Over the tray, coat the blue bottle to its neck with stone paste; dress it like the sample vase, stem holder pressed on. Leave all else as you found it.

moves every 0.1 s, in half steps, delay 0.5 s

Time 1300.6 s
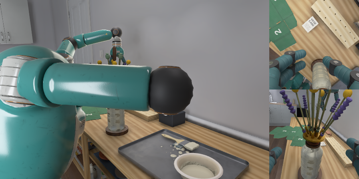C512 R485542464469518593593485534118t500432645i512567647m488567647e516520337 L474532555499600500598501479030t500524646i512478647m488477647e401490549

hold
hold
hold
hold
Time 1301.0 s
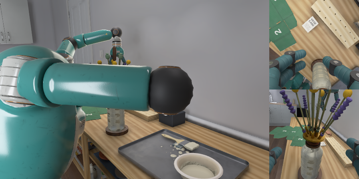C512 R485542464469518593593485534118t500432645i512567647m488567647e516520337 L474532555499600500598501479030t500524646i512478647m488477647e401490549

done
